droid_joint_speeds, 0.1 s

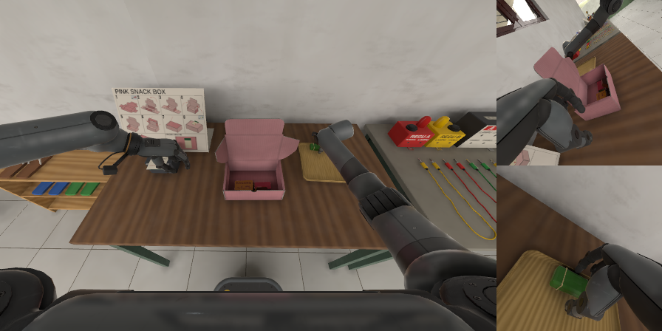R joints 40 29 -24 49 22 -49 31, 740 -369 808, 1 -1 -100, 96 -27 1, 31, tips 17 16 123, 27 84 125, 6 44 75, -13 40 67. L joints 59 99 -71 121 139 -37 -62, 477 233 975, 7 -20 -98, -33 92 -21, 19, tips 17 -22 124, 26 -71 125, 6 -44 75, -13 -40 67. Torso joints 678. Base. Head 0 52. Camera 125 0 1426, 62 0 -78, 0 -100 0

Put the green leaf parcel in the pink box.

[-0.05, 0.01, 0.01, 0.08, -0.03, -0.02, 0.03, 0.71, 0.000, 0.000, 0.000, 0.001, 0.016, -0.001, 0.000, 0.000, 0.000, 0.000, 0.000, 0.000, 0.00, 0.01, 0.00, 0.01, 0.00, 0.00, 0.00, 0.81, 0.000, 0.000, 0.000, 0.000, 0.000, 0.000, 0.000, 0.000, 0.000, 0.000, 0.000, 0.000, 0.000, 0.000, 0.000, 0.00, 0.00, 0.00]
